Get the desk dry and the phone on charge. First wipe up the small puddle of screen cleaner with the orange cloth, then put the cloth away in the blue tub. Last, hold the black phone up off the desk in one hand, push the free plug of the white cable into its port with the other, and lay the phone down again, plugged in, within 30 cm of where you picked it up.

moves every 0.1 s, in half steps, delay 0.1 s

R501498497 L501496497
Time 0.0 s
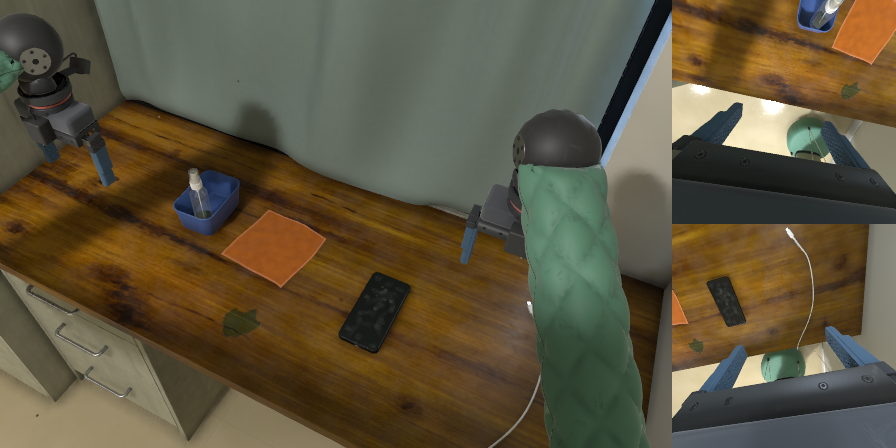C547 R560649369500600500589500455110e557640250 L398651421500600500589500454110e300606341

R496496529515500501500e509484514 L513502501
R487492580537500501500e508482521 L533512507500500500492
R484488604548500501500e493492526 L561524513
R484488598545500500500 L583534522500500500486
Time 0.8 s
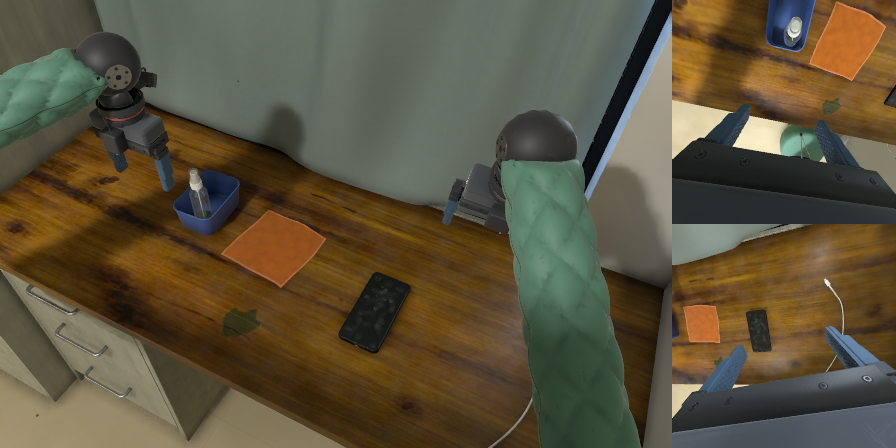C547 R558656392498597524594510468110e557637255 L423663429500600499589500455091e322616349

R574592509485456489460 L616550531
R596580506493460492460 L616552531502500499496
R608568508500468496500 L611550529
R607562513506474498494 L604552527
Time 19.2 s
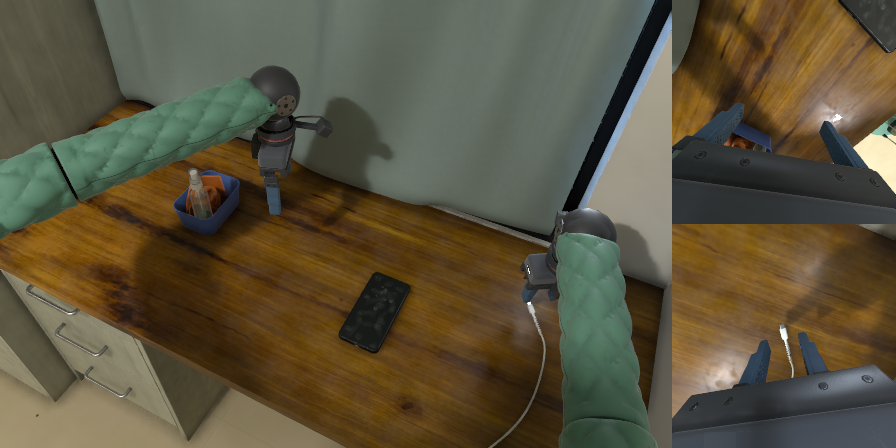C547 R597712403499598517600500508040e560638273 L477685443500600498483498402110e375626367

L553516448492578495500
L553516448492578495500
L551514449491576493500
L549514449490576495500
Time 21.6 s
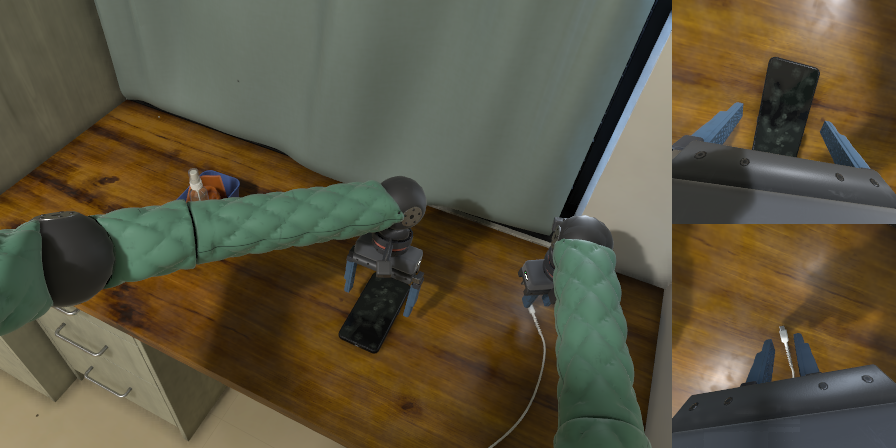C547 R597717403498599517600500509028e558638274 L521714401489597478411500545106e416630357

R499522496 L494532496
R497516497 L494522496
R495508498 L495516498
L497514499
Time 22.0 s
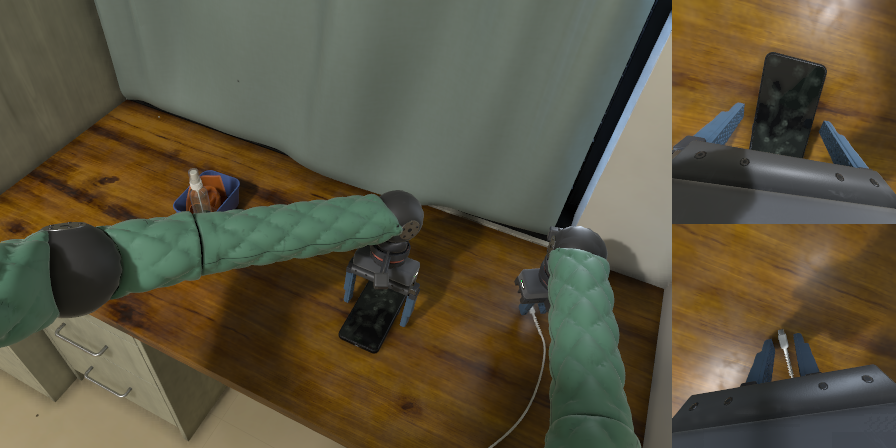C547 R597723403498599517600500509028e556638276 L521721401488597479411499546106e418632355

hold
R499496496 L499500498
hold
R499496496500500500472 L497496499500500500460
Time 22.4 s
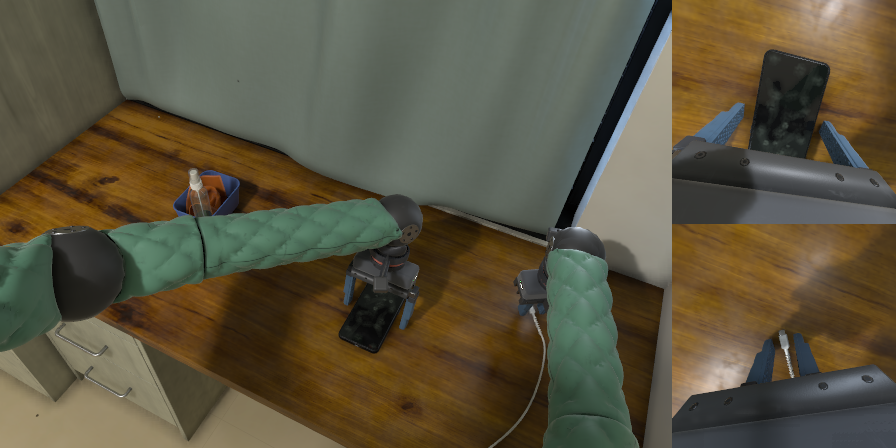C547 R597723403498598517600500509028e556638276 L521723401488597479411500546106e419633354

L497496499500500500460
L497496499500500500460
L497496497499500498476
R495496498
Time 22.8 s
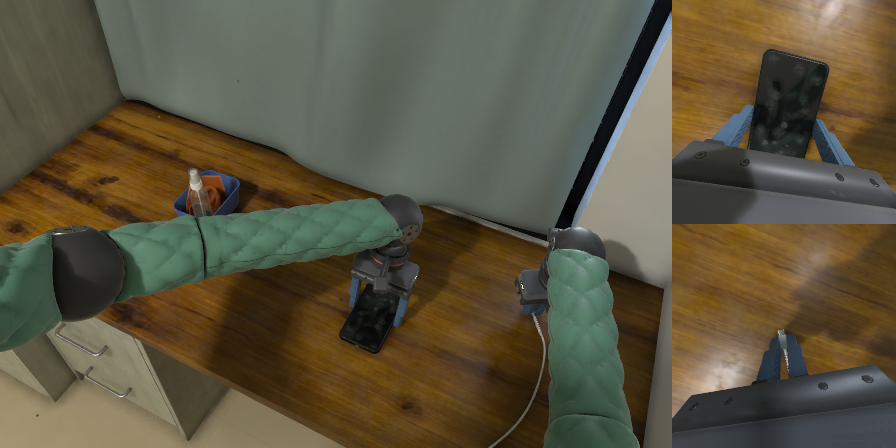C547 R597723403498599517600500509010e556638276 L521723401488597479411500546082e419633354

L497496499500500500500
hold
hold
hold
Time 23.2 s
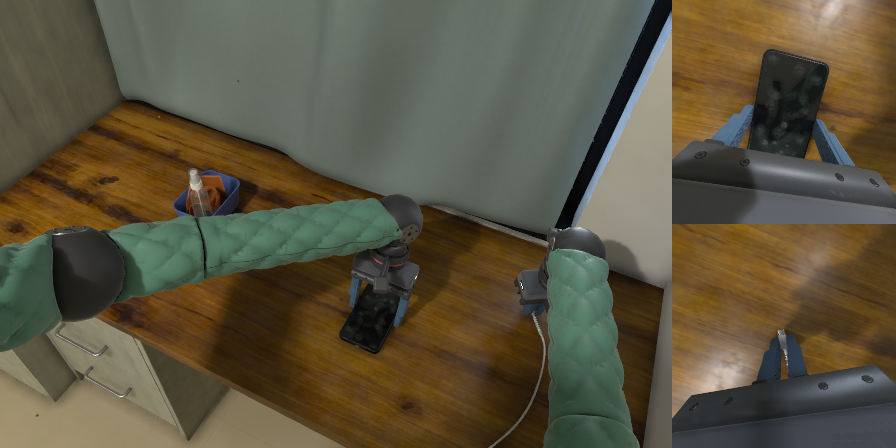C547 R597723403498599517600500509010e556638276 L521723401488597479411500546082e419633354

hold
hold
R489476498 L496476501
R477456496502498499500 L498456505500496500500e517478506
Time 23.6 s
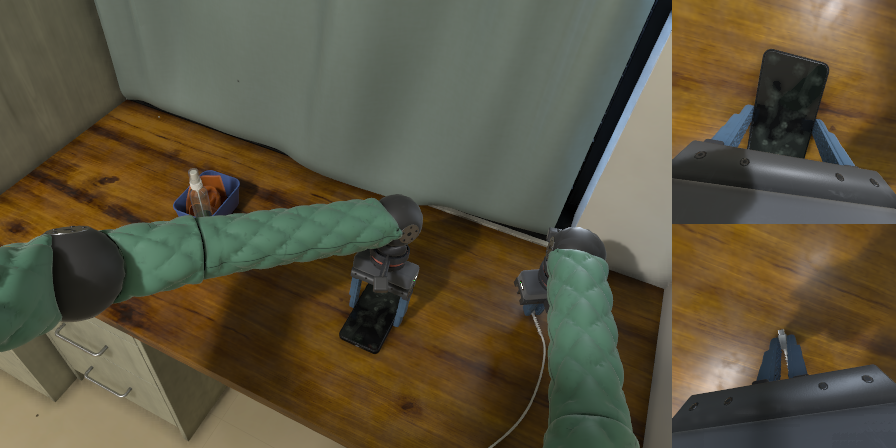C547 R597723403498599517600500509010e556638276 L521723401488597478411500546082e419633354

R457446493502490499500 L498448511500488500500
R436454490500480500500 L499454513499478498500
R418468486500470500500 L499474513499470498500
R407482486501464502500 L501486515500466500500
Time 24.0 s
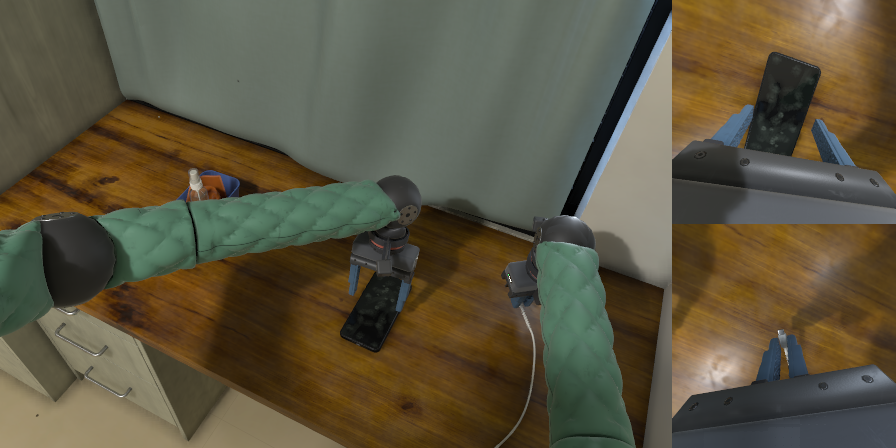C547 R587714402497598518598499519011e558643269 L521714403491597477407500536083e416630357

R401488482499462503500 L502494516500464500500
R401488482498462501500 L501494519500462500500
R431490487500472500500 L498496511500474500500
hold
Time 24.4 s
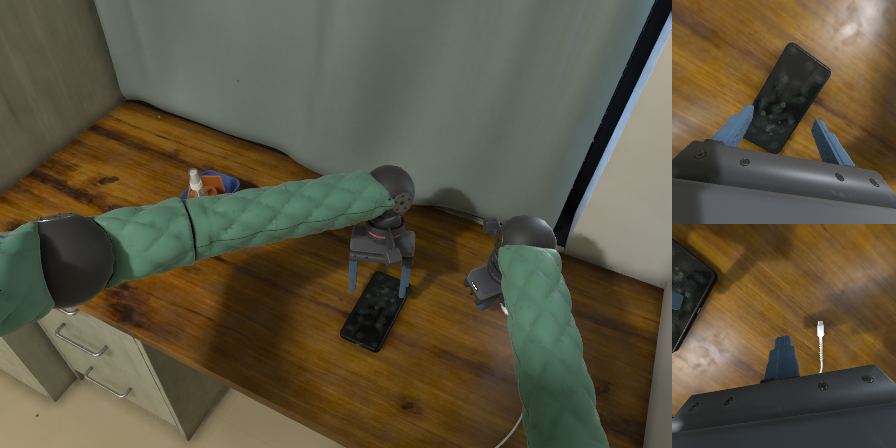C547 R568712398493598516590499544000e557649263 L522713407497597475401500511082e416630357

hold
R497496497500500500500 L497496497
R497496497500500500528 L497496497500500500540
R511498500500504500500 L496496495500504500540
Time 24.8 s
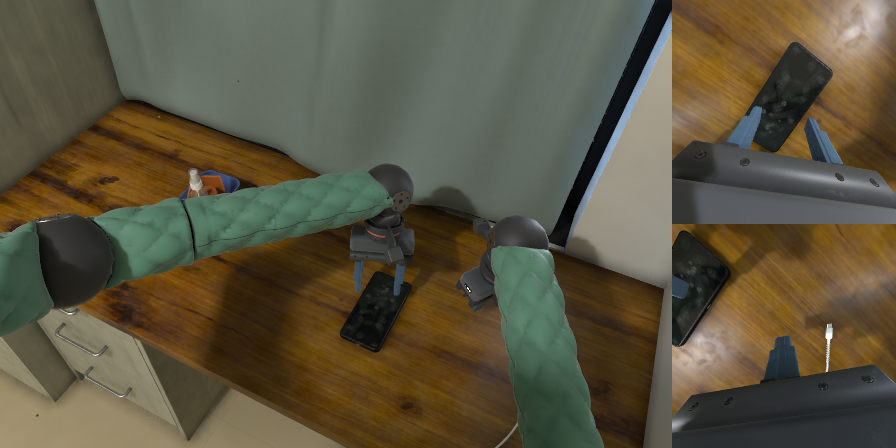C547 R566712398492598516589500546000e557649262 L522713407497597476400500509062e416630357

R531500508500510500500 L497498493500512500540
R556504513500516500500 L498498488500522500536
R575508519500520500500 L497500482500530500500
R575518517500520500500 L497500480501534497500
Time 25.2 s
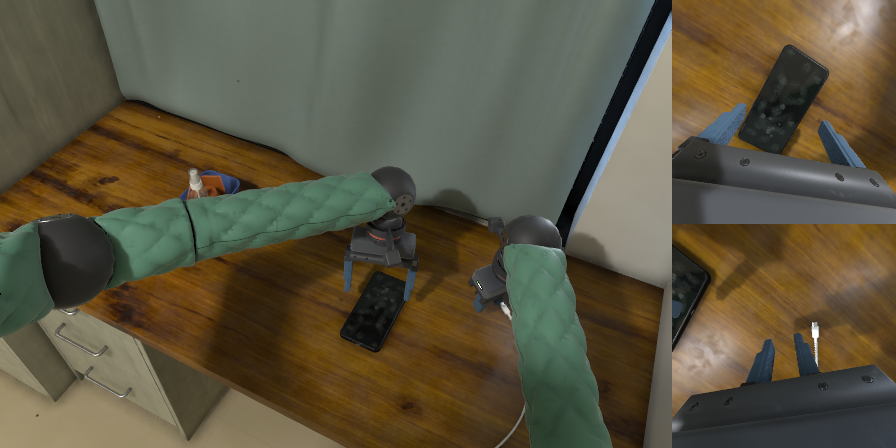C547 R574713400493598516592500539028e557648265 L522713405495597476402500520105e416630357

R550528513500514500500 L497500480501536497500
R523532504499508498500 L496508482500532500500
R507524502 L497522486500524500500
R501522497 L496530491500514500500
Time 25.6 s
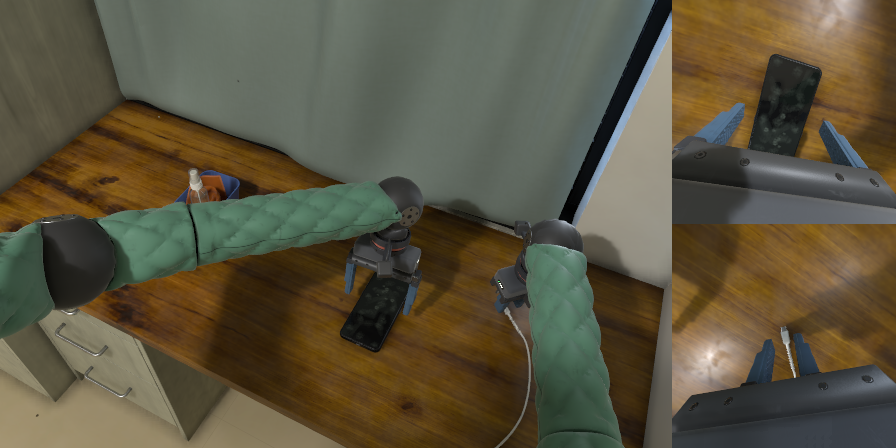C547 R584719403494599516595500531028e556643271 L522715402490597478409500543105e416630357

R499518496 L496528495
R497512497 L497522497
L497520499
L497512499
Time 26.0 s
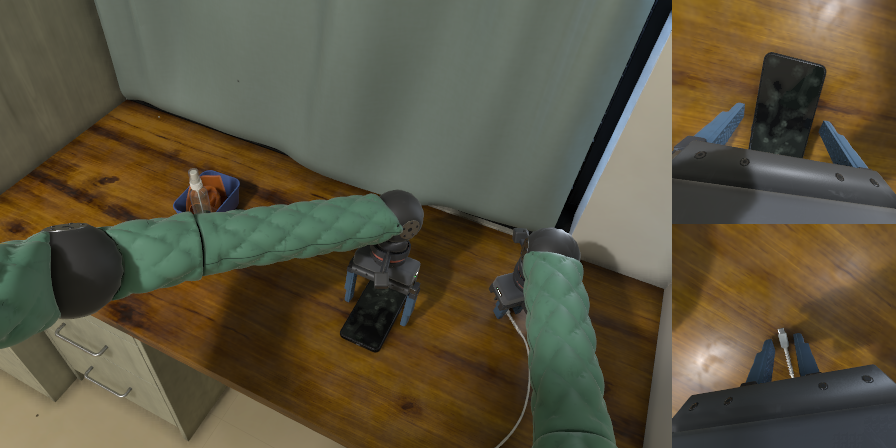C547 R584723403495599516595500531028e555643272 L521721401489597479411500546105e419632355

hold
R497496499500502500472 L497496499500500500460
L497496499500500500460
L497496499500500500460
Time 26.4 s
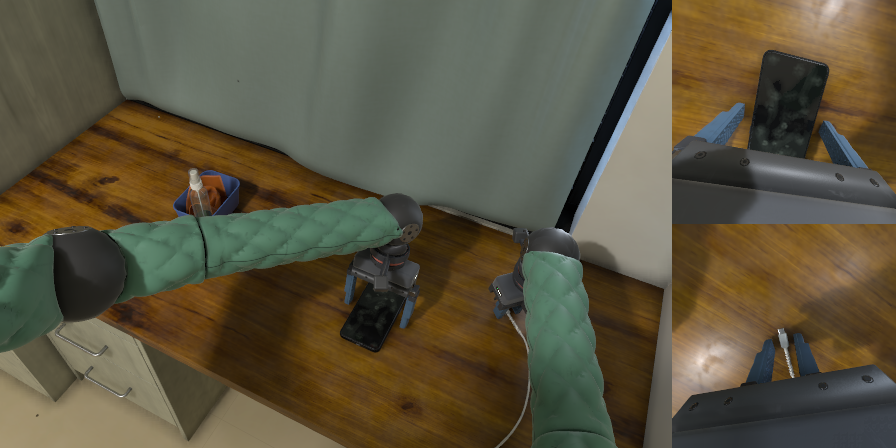C547 R584723403495599516595500530028e554643272 L521723401489597479411500546095e420632354

L497496499500500500477
hold
hold
hold
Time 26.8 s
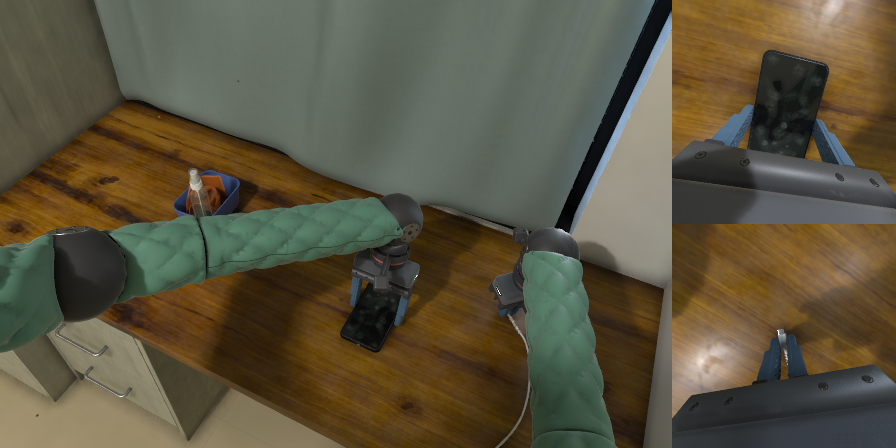C547 R584723403495599516595500530010e554643272 L521723401489597478411500546082e420632354

hold
hold
hold
L495496498
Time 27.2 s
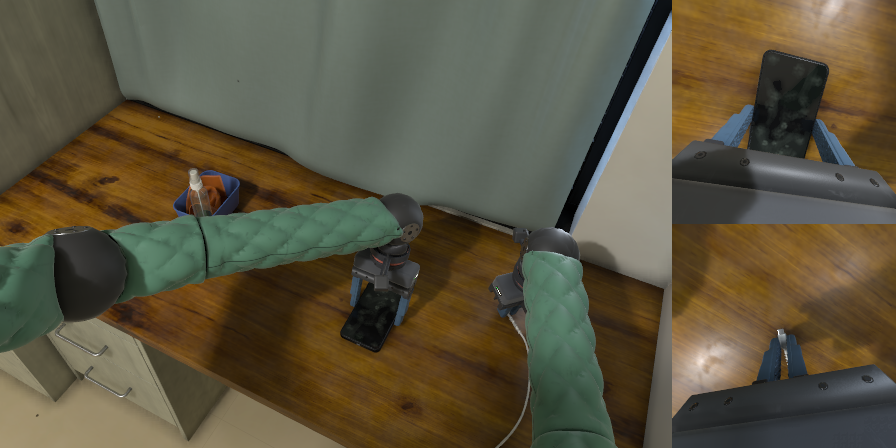C547 R584723403495599516595500530010e554643272 L521723401489597478411500546082e420632354

L493496498
hold
hold
R496494500 L497494499
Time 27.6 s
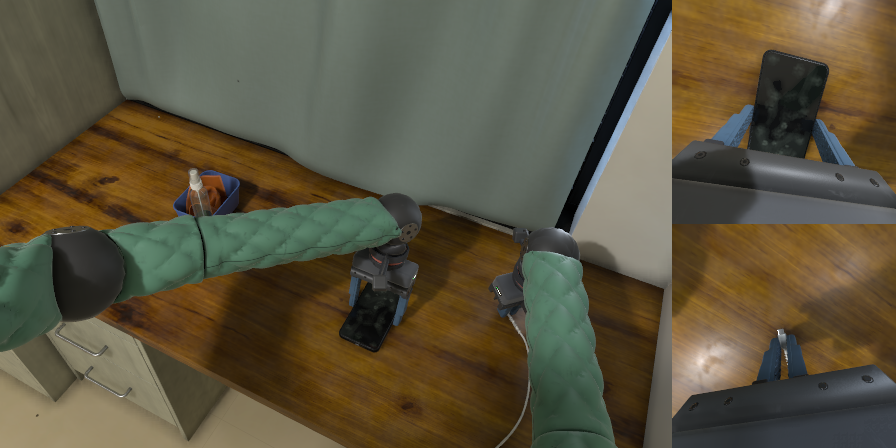C547 R584723403495599516595500530010e554643272 L521723401489597478411500546082e419633354

R490478497 L498476501
R482458496500498500500 L500456504500496500500
R465448492500490500500 L499448509500488500500
R445450489500482500500 L499454513499478498500
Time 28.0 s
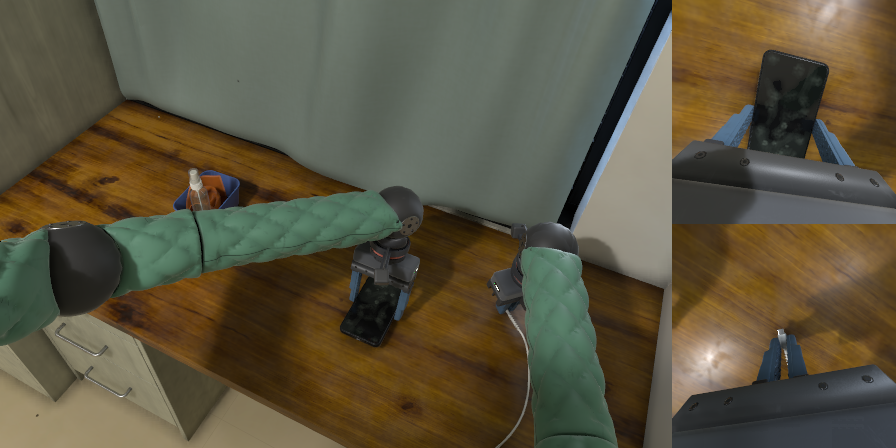C547 R582718402495599516595500531010e555644271 L521718402489597478410500544082e418632355

R423466484500474500500 L497472516499470498500
R406478482500468500500 L500484517500466500500
R396484479500464500500 L502492516500462500500e530490495
R400484480501464502500 L502492516500462500500
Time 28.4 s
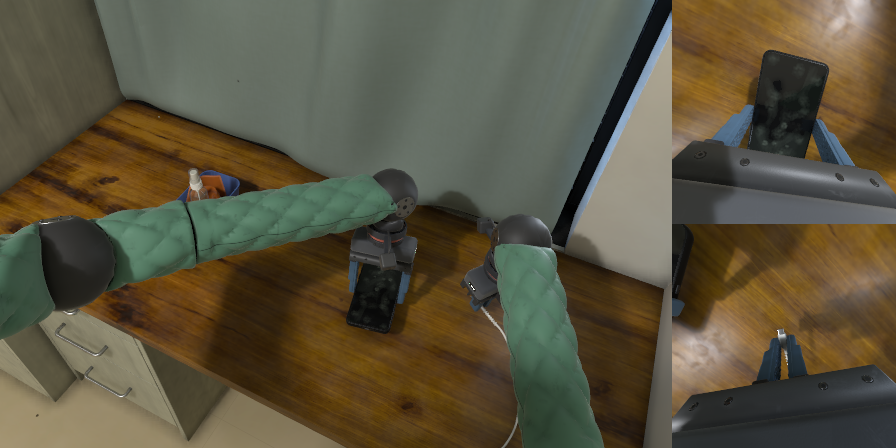C547 R566712399493599515587499549010e556649265 L522713406494597476403500524082e416631356

R412488482499468503500 L500492517502462499500
R427488487498474501500 L502490516502464499500
R454492492500484500500 L500490517500464500500
L502492516499462498500
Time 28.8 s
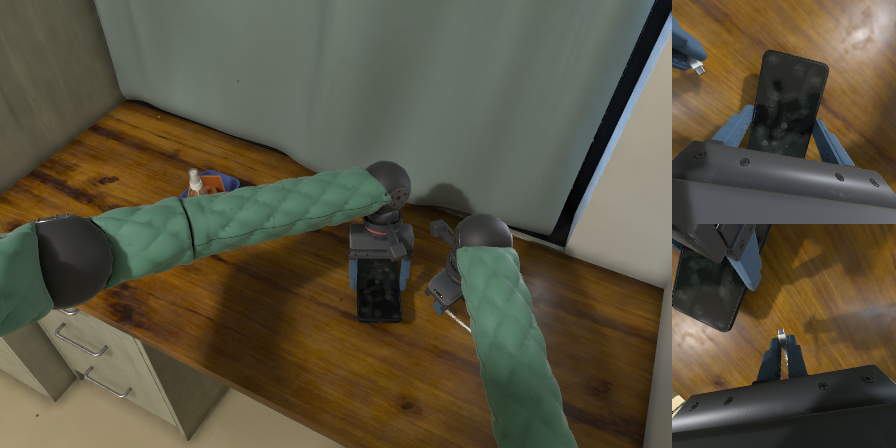C547 R549710396489599513575500566010e554652261 L522712410501597476400500497082e415631357

L502492516500462500500
L501492519500462500500
L501490519500462500500
R497494499 L500492517500464500500
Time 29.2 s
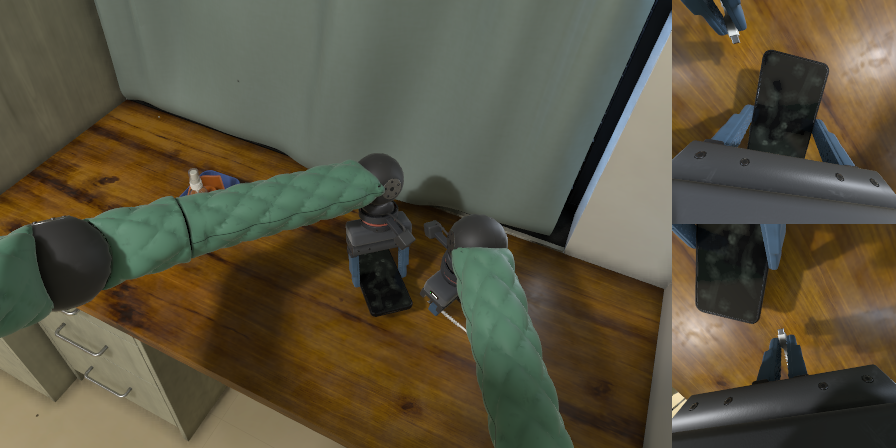C547 R548710396489598513574500567010e554653261 L523712414507597477405500470082e415631357

R486494503500498500500 L500488517502464499500
R474494510500496500500 L500490517502462499500
R470496516 L501492519499464498500
R473496519 L500492517499468498500
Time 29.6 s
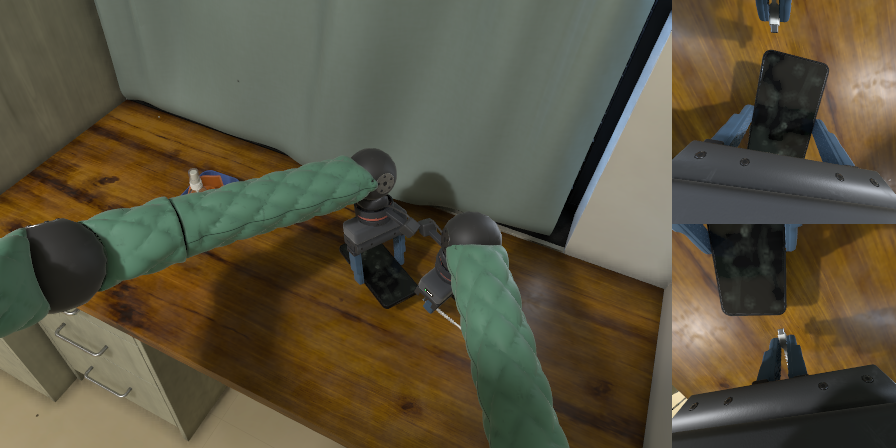C547 R545710397488598513573500568010e553653262 L523711417513597480416500446082e413632357

R483496513 L500492513500474500500
R495496504 L498492507500480500500
L499492503
hold
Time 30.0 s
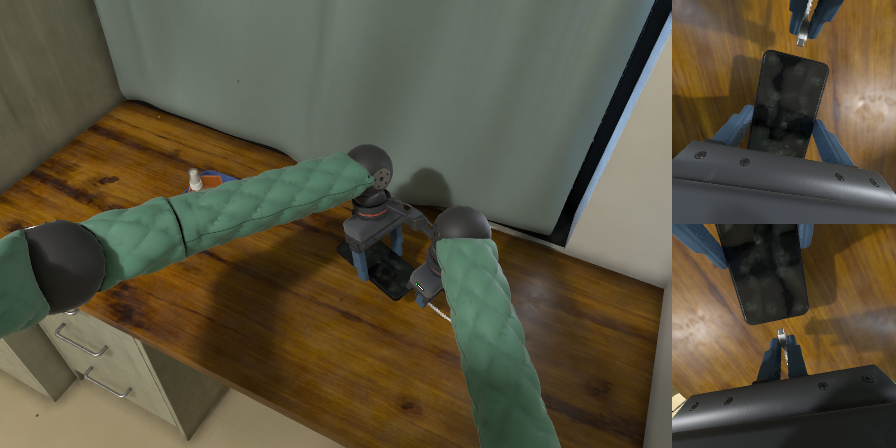C547 R543710400488598513573500568010e551652265 L524710420517597482426500432082e413633356

hold
L497496499
hold
L497496499500498500500
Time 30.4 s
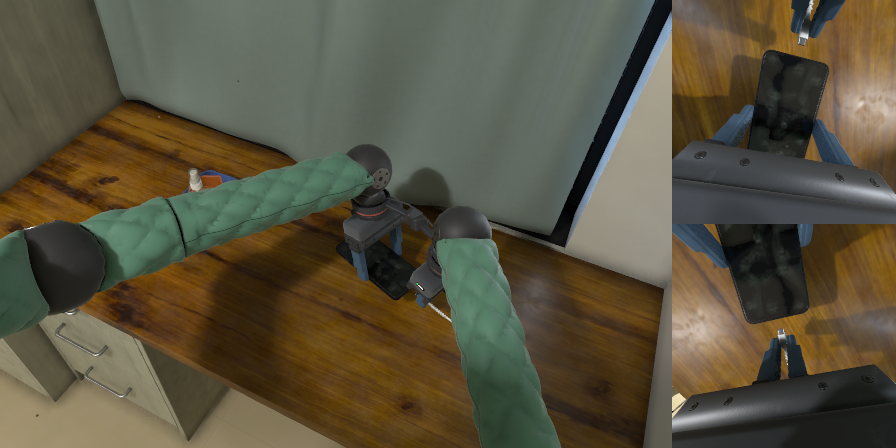C547 R543710400488598513573500568010e551652265 L524710420517597482426500432082e412633356

R497494499
R497494497
hold
hold
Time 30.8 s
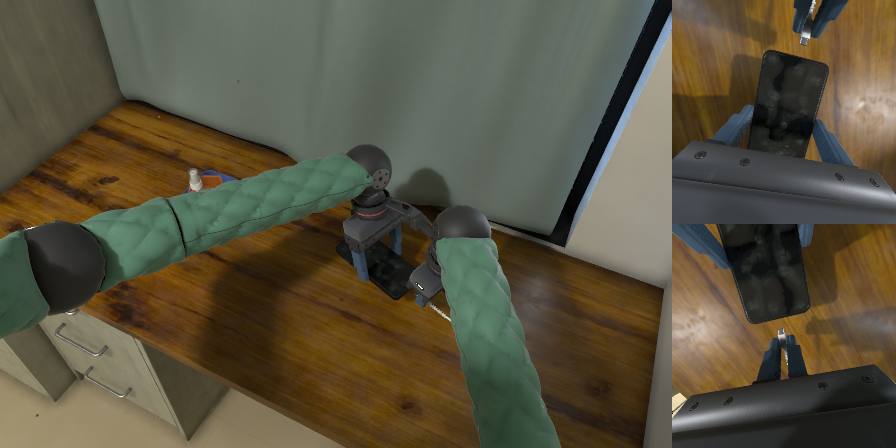C547 R543710400488598513573500568010e551652265 L524710420517597482427500432082e412633356

R499496498
hold
R496496501
R494500507
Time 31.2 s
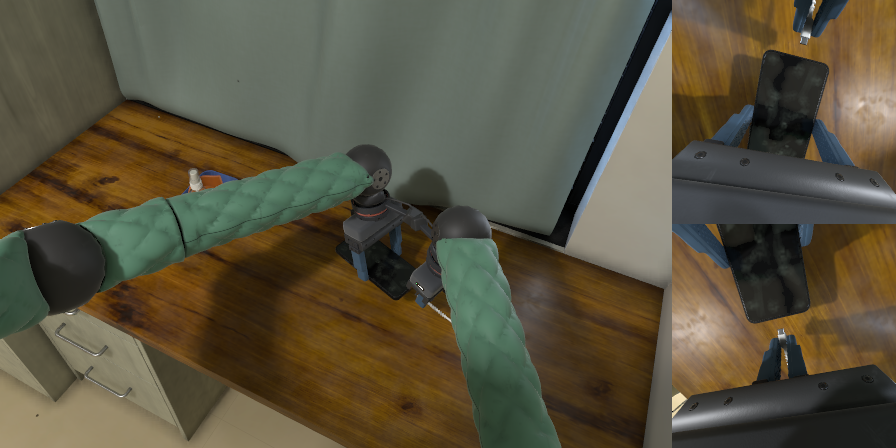C547 R543710400488598513573500568010e551652265 L524710420517597482427500432082e412633356

R493500509
R491500510
R492496507
hold
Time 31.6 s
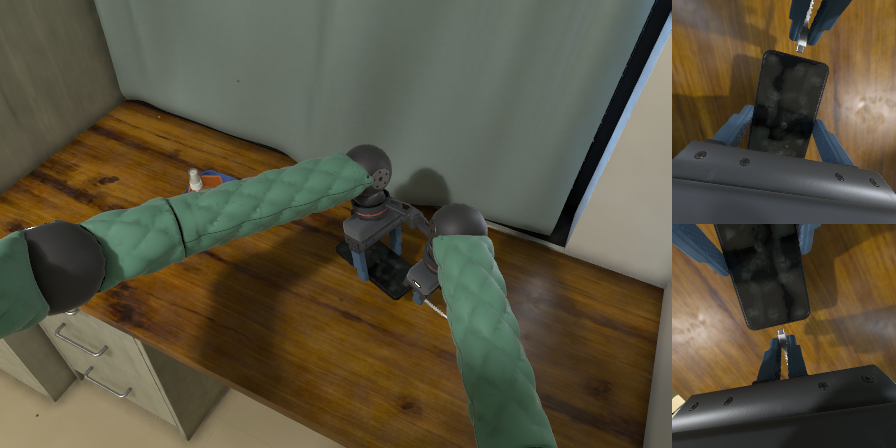C547 R541710402488598513573500568010e550652267 L524710420517597482427500432082e412633356

hold
hold
R499498498
hold
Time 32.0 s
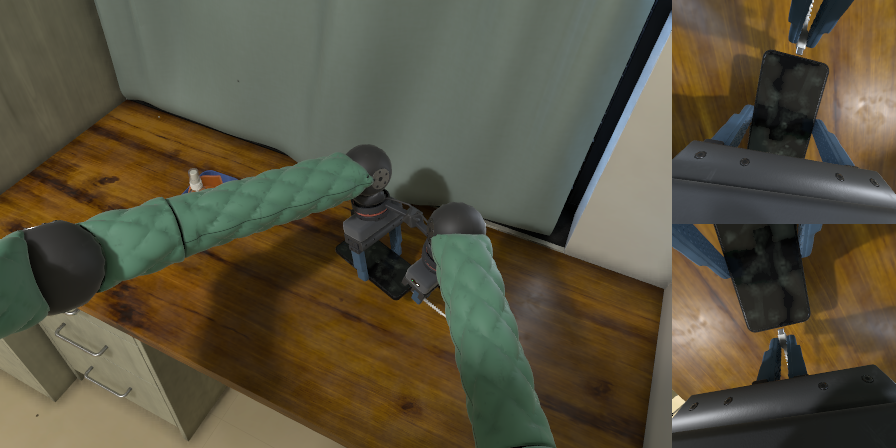C547 R541710402488598513573500568010e550652267 L524710420517597482427500432082e412633356

R496498501
L499494498
R494496502 L500494496e532484499
R494496502 L502494493499500498500
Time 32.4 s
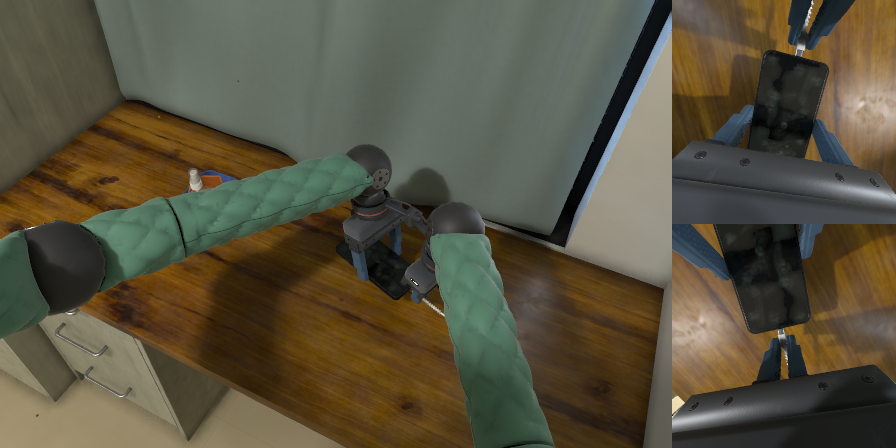C547 R541710402488598513573500568010e549652268 L524710420517597482427500432082e413633356

R491496505 L502492493
R491496505503500501500 L505494492497502497500
R488496509503500503500 L507492489
R487496511 L510492486496502495500
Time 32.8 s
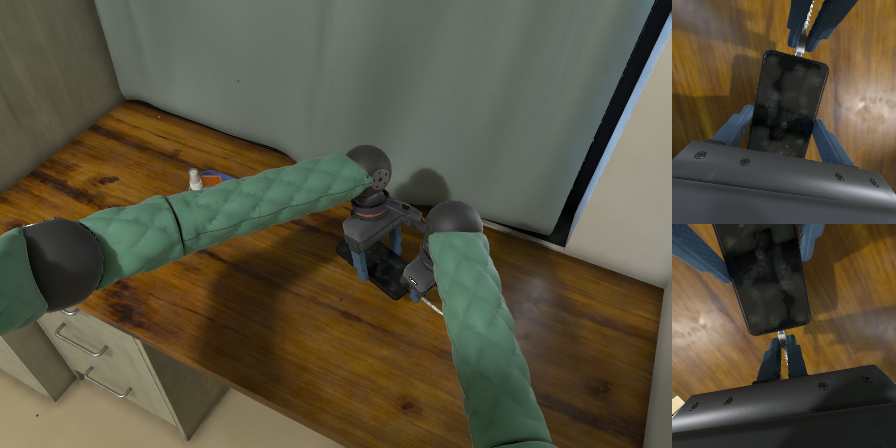C547 R541710403488599513573500568010e549651268 L524711420517597482427500432082e412632357

R485496512503500503500 L511492485
R483496513505500502500 L513492482493502494500
hold
L511492483
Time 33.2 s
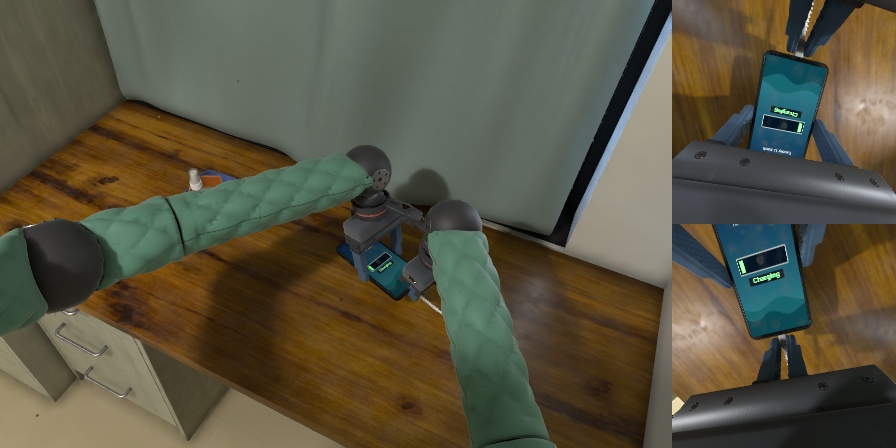C547 R540711404488598513573500568010e548651269 L524710420518597482428500431082e412633357

R489496506 L508492486497504497500
R493496503503500501500 L503494492499504498500
R496496500500500500500 L499494496500502500500
R499496496499500498500 L496494500501502502500
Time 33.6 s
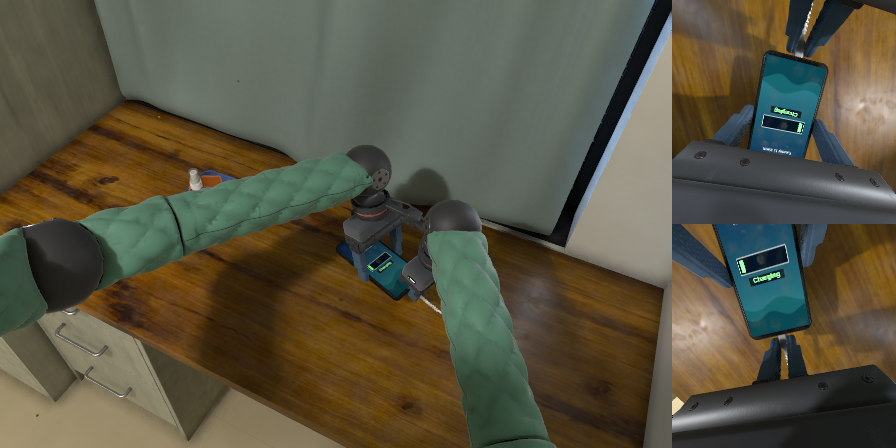C547 R540711404488598513573500568010e548651269 L524710420518597482427501431082e412632357

R500496496
L496496500
hold
hold
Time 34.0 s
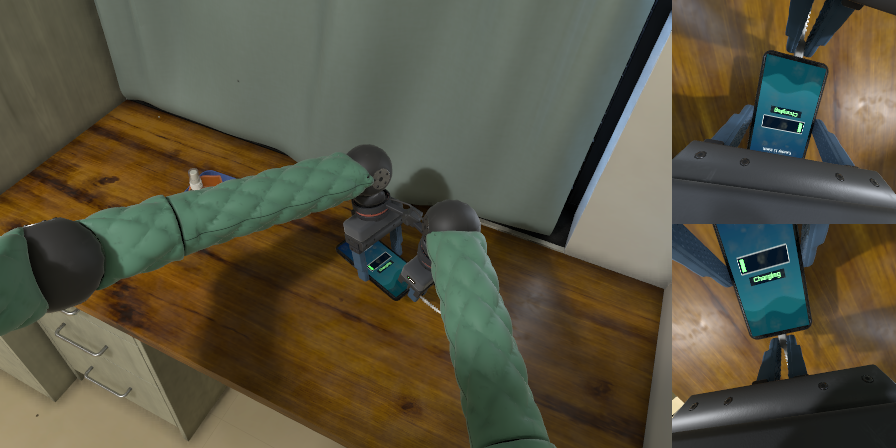C547 R540711404488599513573500568010e548651269 L524710420517597482427500432082e412632357

L496494500
R499496498500500500520 L497494499
hold
hold
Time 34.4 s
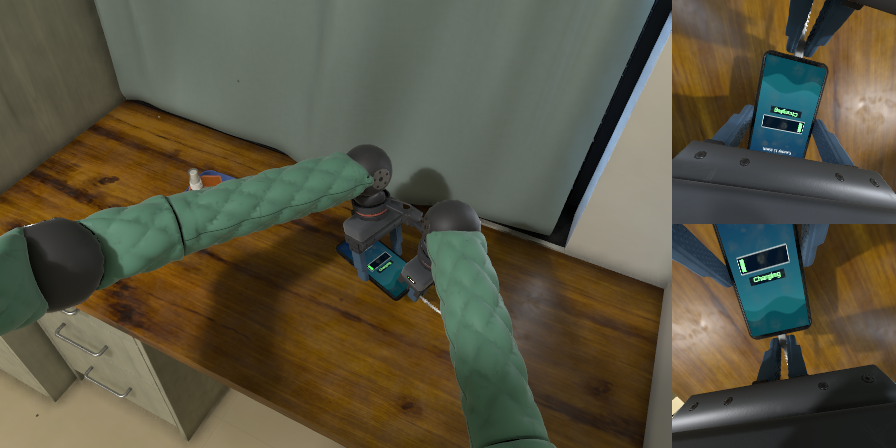C547 R540711404488598513573500568020e548651269 L524710420517597482427500432082e412632357

hold
R499492498500500500505
R502476495
R508458488500500500503e514482510 L497498499
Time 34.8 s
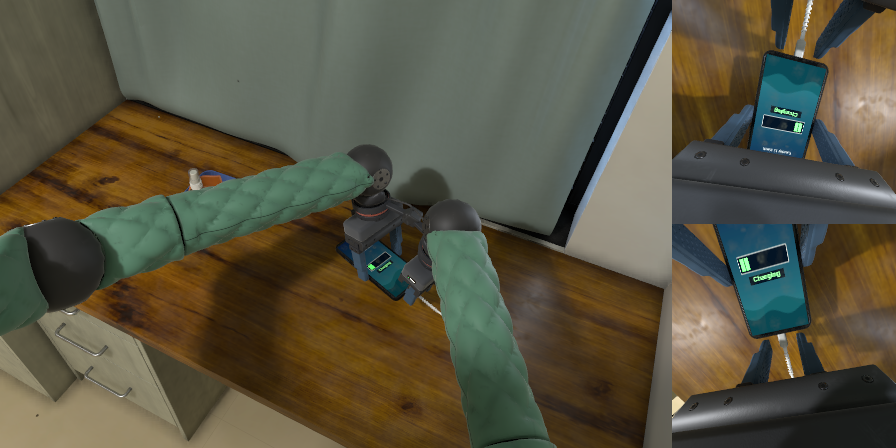C547 R540710404488598513573500568035e548651269 L524710420516597482427500432082e412632357

R519444476 L497516499
R530440465 L499538496
R528446466 L499546496
R522460474 L499538496
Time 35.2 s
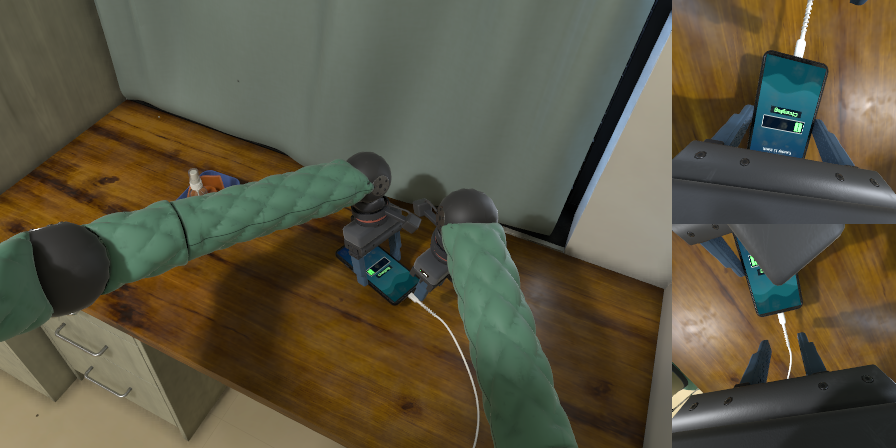C547 R544699399489598513573500568038e554650265 L524716420517597482427500432082e414633356

R511478485 L497528499
R502490495500500500503 L495518498
L497508497
R496496500
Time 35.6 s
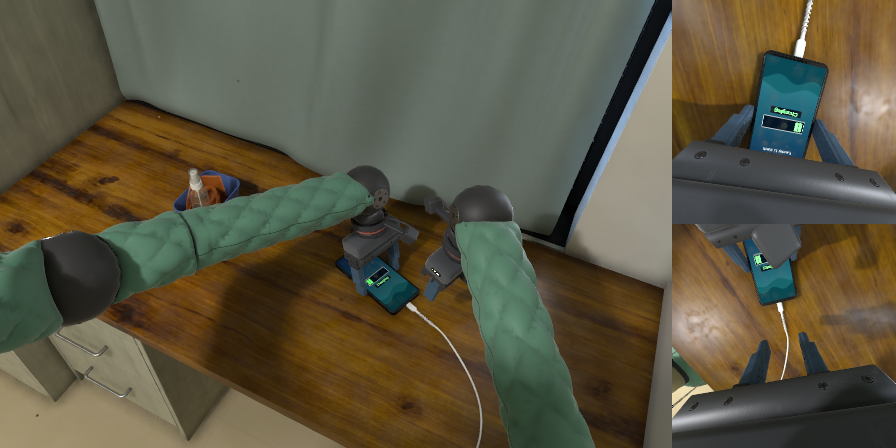C547 R547696396488598513573500568041e558649262 L524722420517597482427500432082e418634353

hold
hold
hold
hold
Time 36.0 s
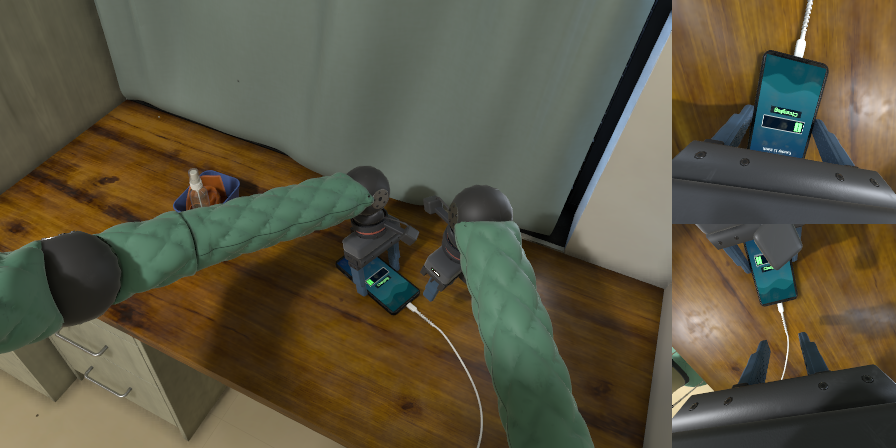C547 R547696396488598513573500568041e558649262 L524722420517597482427500432082e418634353

R497496499
hold
hold
hold
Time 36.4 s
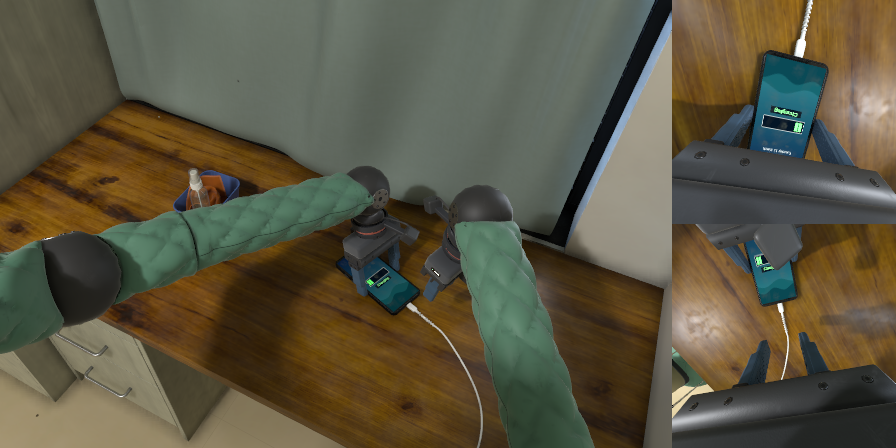C547 R547696396488598513573500568041e558649262 L524723420517597482427500432082e418634353

hold
L497498499502500499522
hold
hold
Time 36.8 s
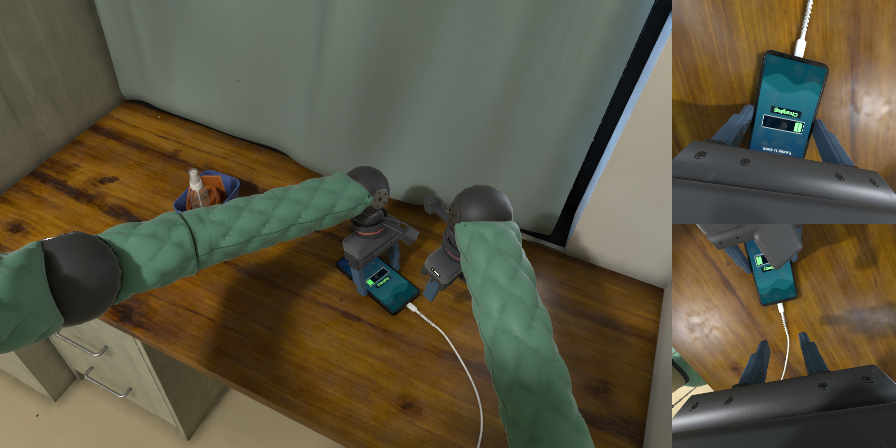C547 R547696396488598513573500568041e558649262 L524723420517597482427500432082e418634353

hold
R497496499
hold
L496486500
